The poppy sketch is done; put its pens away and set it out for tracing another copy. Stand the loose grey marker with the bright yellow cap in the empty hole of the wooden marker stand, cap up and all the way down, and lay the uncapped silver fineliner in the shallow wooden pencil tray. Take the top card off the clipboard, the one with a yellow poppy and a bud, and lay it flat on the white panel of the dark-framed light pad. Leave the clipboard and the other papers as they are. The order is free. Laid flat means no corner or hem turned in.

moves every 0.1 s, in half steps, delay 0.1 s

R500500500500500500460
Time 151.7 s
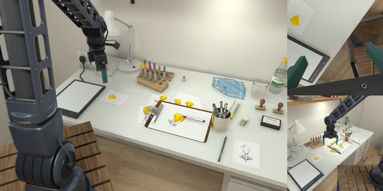C537 R448650488500600500537500407110e431511393

R516506498500504500460
R541516499500508500460
R575528497500516500460
R602538495500522500460
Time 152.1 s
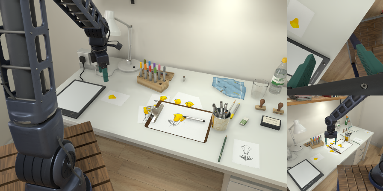C537 R452651488500600500535500406067e432511394

R619544493500526500473
R626548494500528500500
R630548493500528500500
R630548493500528500500
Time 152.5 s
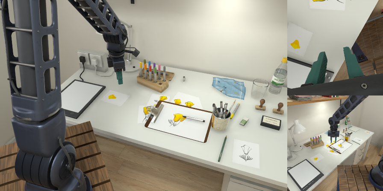C537 R471658487500600500521500402033e438513401

R630548493500528498500
R630548493500530498500
R630550493500530498500
R630548495502530500500
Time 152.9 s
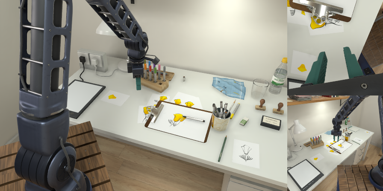C537 R492666486500600500504500400033e446517410

R630550493500528500500
R632548495502528500500
R630550493500528498500
R632548493500528498500
